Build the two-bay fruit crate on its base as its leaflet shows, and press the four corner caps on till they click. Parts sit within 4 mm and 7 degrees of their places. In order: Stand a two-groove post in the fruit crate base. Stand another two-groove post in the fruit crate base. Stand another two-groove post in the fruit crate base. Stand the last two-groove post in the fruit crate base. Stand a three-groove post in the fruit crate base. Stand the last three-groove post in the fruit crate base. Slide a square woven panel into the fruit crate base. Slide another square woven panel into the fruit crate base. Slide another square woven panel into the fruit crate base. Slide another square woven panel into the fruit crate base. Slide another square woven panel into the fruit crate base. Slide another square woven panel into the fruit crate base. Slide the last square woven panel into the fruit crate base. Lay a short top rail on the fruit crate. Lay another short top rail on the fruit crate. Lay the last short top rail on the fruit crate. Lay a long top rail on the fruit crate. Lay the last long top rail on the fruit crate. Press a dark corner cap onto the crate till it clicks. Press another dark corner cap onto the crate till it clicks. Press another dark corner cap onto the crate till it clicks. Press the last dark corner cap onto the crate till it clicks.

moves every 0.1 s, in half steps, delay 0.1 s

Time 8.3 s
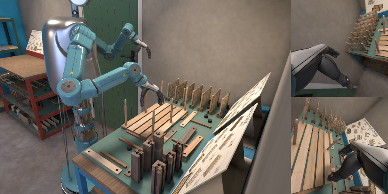C525 R509611470500600500597500525076t515502625i521592626m504594625e425578427 L496582598500600500407500462096t515512623i521394624m504394625e431580626

R498498412499538502500t500506500i500490500m500488500
R496502411500540500500t500506500i500496500m500495500
R495502413498540499500t500504500i500496500m500496500
R495502413498538499500t500504500
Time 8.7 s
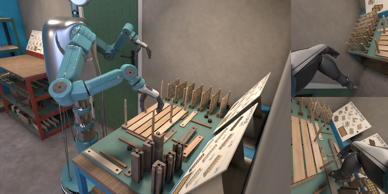C525 R508611454500600501600500502056t515510624i521582626m504582625e417579429 L496582598500600500407500462096t515512623i521394624m504394625e431580626

R496502411497538501500t500506500i500494500m500497500
R495502413499538502500t500501500i500499500m500499500
R497500414500538500500
R495502413498538499500t500499500
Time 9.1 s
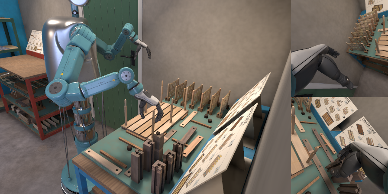C525 R507611436500600500597501474048t515516624i521577626m504579625e414580431 L496582598500600500407500462096t515512623i521394624m504394625e431580626

R495506413498538499500
R496510416500538500500
R496516423499532502500
R498520437497524501500
